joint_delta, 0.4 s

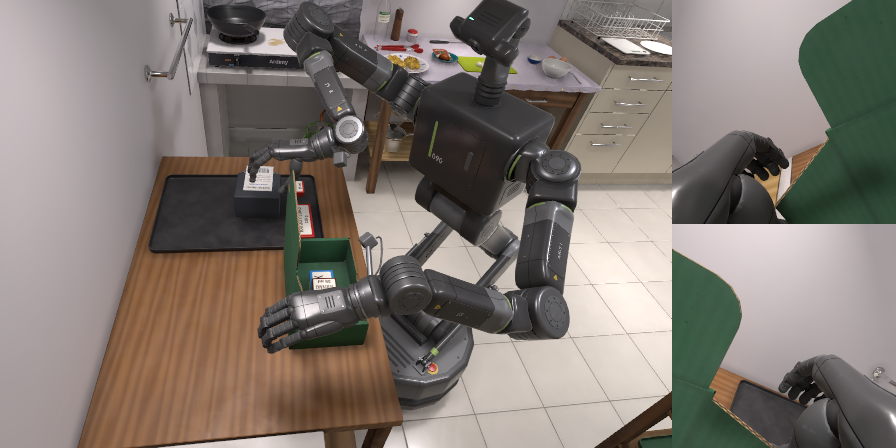R joints 131 30 -123 123 53 -97 134, 518 -191 198, 45 -17 -88, 66 -60 45, 56, tips 11 10 124, 21 82 125, 4 82 125, -12 83 121, -28 84 109. L joints 70 32 -44 80 56 -51 14, 697 142 175, 35 -31 -88, -84 31 -45, 54, tips 10 -13 124, 21 -82 125, 4 -82 125, -12 -83 122, -27 -84 109. Torso joints 235. Base. Camera 934 473 801, -52 -53 -68, -77 63 10

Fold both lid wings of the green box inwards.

R498496501496501499502501t507499501i500500500m499500500r500500500l500500500 L458541510632451464593502t510502500i500501499m500500500r500500500 B500500500
